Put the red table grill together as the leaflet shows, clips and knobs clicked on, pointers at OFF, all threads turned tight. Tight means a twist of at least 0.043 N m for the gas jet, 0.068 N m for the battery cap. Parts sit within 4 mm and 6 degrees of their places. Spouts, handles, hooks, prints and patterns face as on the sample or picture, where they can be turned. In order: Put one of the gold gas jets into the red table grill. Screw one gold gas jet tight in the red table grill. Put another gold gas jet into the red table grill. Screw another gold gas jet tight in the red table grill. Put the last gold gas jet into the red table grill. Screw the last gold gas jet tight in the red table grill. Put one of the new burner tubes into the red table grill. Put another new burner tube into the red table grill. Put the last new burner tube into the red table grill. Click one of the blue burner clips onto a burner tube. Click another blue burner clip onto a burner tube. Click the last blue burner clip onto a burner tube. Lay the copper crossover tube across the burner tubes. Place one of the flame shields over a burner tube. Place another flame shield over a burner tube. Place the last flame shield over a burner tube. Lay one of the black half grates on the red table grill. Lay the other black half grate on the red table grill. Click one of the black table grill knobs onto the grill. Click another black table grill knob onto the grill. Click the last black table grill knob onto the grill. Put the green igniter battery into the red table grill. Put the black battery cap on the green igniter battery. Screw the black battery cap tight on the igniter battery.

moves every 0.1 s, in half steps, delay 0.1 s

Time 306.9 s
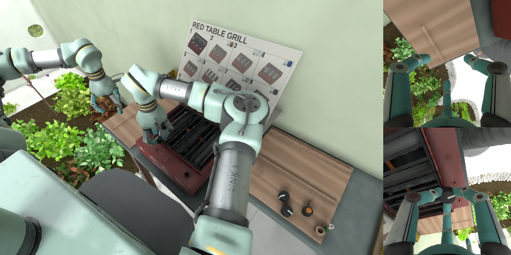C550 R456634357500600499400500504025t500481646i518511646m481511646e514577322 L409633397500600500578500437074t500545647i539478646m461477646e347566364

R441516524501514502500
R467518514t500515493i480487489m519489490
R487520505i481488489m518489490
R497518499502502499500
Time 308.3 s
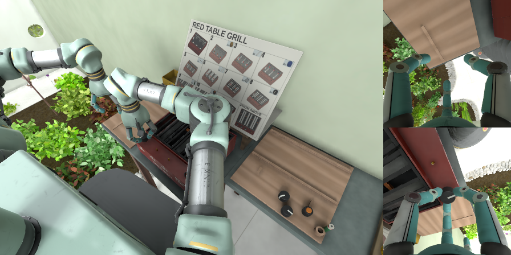C550 R446639361500600500401500513025t500481646i518511647m481511646e505580323 L409633397500600500578500437074t500545647i539478646m461477646e347566364

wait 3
R501496497
hold
hold
R501500496
R502504495500502500500
R502506495500504500500
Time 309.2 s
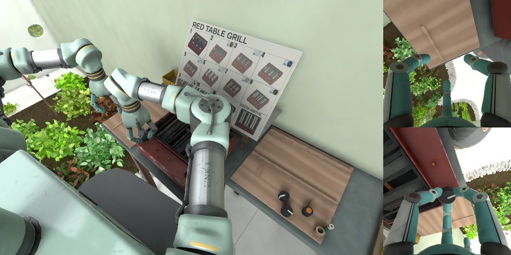C550 R446640361500600500401500514025t500481646i518511647m481511646e505581323 L409633397500600500578500437074t500545647i539478646m461477646e347566364

R501506497
R499506498
R499508498
R499508498
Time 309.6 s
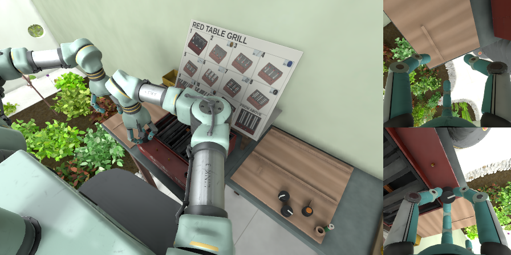C550 R446641361500600500401500515025t500481646i518511647m481511646e505582323 L409633397500600500578500437074t500545647i539478646m461477646e347566364

R501508497
R501508496
R501506496
hold
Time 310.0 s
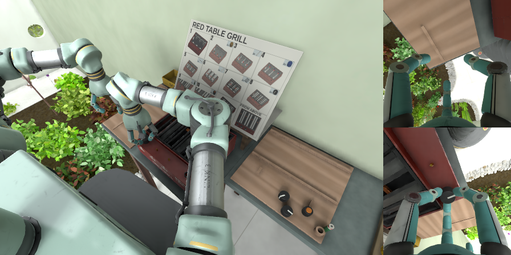C550 R446643361500600500401500515025t500481646i518511647m481511646e505583323 L409633397500600500578500437074t500545647i539478646m461477646e347566364

R501500497
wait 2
Rt500519491i477485486m523487487
Rt500522488i473483482m526485483
R501504497t500524486i471481479m529484480
R501508496t500525485i470481478m530483479
